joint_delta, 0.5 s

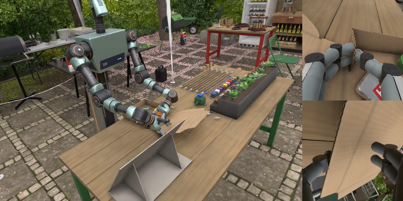R joints 30 0 63 43 -72 -127, 651 -89 75, 33 65 -68, -59 71 39, 57, tips 0 -37 145, 12 37 147, -12 37 147. L joints 19 -7 60 59 -88 1, 489 -33 40, -9 -90 -42, -98 1 18, 0, tips 0 8 145, 12 -5 145, -12 -8 146. Torso joints 748. Base. Camera 1235 -901 832, -58 66 -48, 78 62 -8

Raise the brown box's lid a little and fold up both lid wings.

R500493505493495503521t500487501i500508500m500508500 L488497532496499521502t500503500i500497500m500497500 B500500500
